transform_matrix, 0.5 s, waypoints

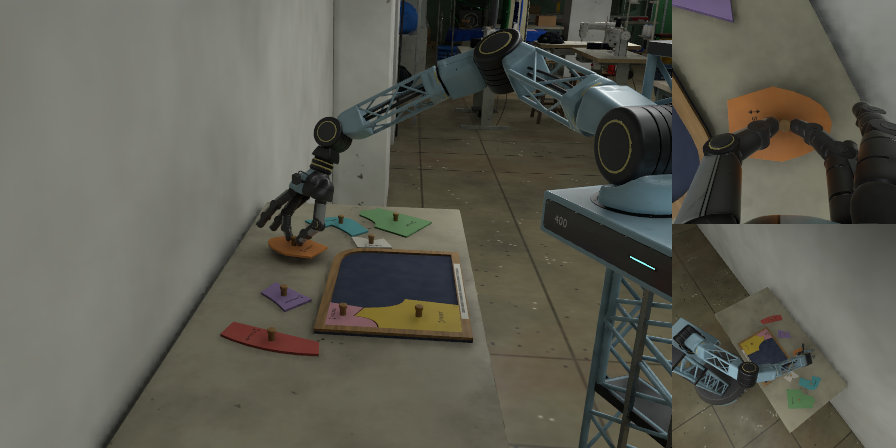R 495 -701 54, 42 15 -90, 54 -83 11, 12, tips 0 -18 176, 30 98 175, 0 17 178, -30 99 175. Camera 941 917 681, -31 -89 -34, -95 32 1
matrix: 0.728 0.544 0.416 0.495 0.534 -0.831 0.153 -0.701 0.429 0.111 -0.896 0.054; gripper: 0.012; thumb: 0.000 -0.018 0.176; index: 0.030 0.098 0.175; middle: 0.000 0.017 0.178; ring: -0.030 0.099 0.175

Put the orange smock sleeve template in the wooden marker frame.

matrix: 0.851 0.277 0.446 0.487 0.296 -0.955 0.029 -0.665 0.433 0.107 -0.895 0.094; gripper: 0.000; thumb: 0.000 -0.003 0.170; index: 0.030 0.095 0.176; middle: 0.000 -0.006 0.168; ring: -0.030 0.096 0.176
